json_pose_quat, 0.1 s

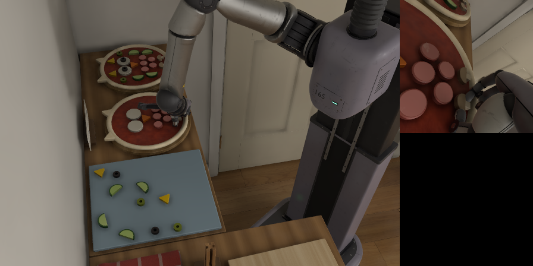R 301 -369 17, 0 0 -100, -88 -48 0, 7, tips 15 25 90, 15 52 91, 5 38 53, -8 36 47. Base. Camera 929 390 987, -48 -50 -72, -73 68 1
{"arm": {"position": [0.301, -0.369, 0.017], "rotation": [0.001, 0.860, -0.510, 0.002], "gripper": 0.007, "thumb": [0.015, 0.025, 0.090], "index": [0.015, 0.052, 0.091], "middle": [0.005, 0.038, 0.053], "ring": [-0.008, 0.036, 0.047]}, "base": [0.000, 0.000, 0.000]}

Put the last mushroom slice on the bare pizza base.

{"arm": {"gripper": 0.008, "thumb": [0.014, 0.023, 0.090], "index": [0.015, 0.053, 0.091], "ring": [-0.008, 0.035, 0.048]}}
